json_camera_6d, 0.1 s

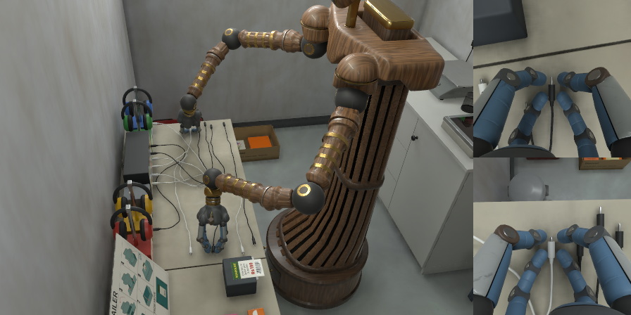R -256 -168 2345, -7 36 93, 78 60 -17, 29, tips 0 -25 179, 25 0 179, 0 24 178, -24 0 178. L -95 360 1702, -1 99 17, -71 11 -69, 29, tips 0 25 179, 25 0 179, 0 -24 178, -24 1 178. Base. Camera 1381, 1 -77 -63
{"right": {"position": [-0.256, -0.168, 2.345], "rotation": [0.622, -0.714, 0.323, 0.780, 0.601, -0.173], "gripper": 0.029, "thumb": [0.000, -0.025, 0.179], "index": [0.025, 0.000, 0.179], "middle": [0.000, 0.024, 0.178], "ring": [-0.024, 0.000, 0.178]}, "left": {"position": [-0.095, 0.360, 1.702], "rotation": [0.699, 0.128, -0.703, -0.715, 0.107, -0.691], "gripper": 0.029, "thumb": [0.000, 0.025, 0.179], "index": [0.025, 0.000, 0.179], "middle": [0.000, -0.024, 0.178], "ring": [-0.024, 0.001, 0.178]}, "base": [0.000, 0.000, 0.000]}

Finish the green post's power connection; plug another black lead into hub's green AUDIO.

{"right": {"position": [-0.257, -0.167, 2.346], "rotation": [0.621, -0.714, 0.324, 0.781, 0.600, -0.172], "gripper": 0.028, "thumb": [0.000, -0.022, 0.179], "index": [0.022, 0.000, 0.179], "middle": [0.000, 0.023, 0.179], "ring": [-0.023, 0.001, 0.179]}, "left": {"position": [-0.096, 0.361, 1.703], "rotation": [0.699, 0.128, -0.704, -0.715, 0.106, -0.691], "gripper": 0.029, "thumb": [0.000, 0.022, 0.179], "index": [0.022, 0.000, 0.179], "middle": [0.000, -0.023, 0.179], "ring": [-0.022, 0.000, 0.179]}, "base": [0.000, 0.000, 0.000]}
